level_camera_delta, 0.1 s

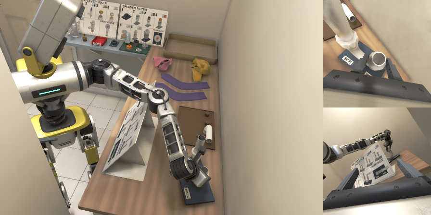R -372 787 550, 97 -26 3, 14 41 -90, 110. L 243 780 492, 56 73 39, 57 0 -82, 50. Base. Camera 923, 6 67 74, 100 -10 0

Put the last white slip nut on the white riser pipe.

R500500500 L500506500500500500490 B500500500
